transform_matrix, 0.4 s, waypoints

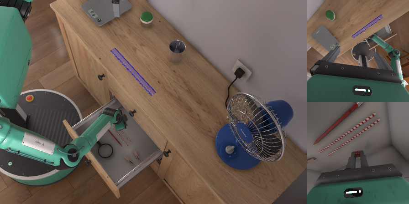R 531 67 39, 29 19 -94, -38 92 6, 15. L 507 232 838, 0 0 -100, 0 -100 0, 110. Camera 654 -589 1714, 2 44 -90, 99 9 6
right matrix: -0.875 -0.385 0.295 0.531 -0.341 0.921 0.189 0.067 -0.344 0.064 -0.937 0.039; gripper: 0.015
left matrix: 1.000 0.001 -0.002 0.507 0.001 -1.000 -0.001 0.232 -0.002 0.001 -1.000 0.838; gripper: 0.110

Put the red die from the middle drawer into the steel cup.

right matrix: -0.875 -0.385 0.294 0.479 -0.341 0.920 0.190 0.013 -0.344 0.066 -0.937 0.167; gripper: 0.000
left matrix: 1.000 0.001 -0.001 0.506 0.001 -1.000 0.000 0.232 -0.001 0.000 -1.000 0.838
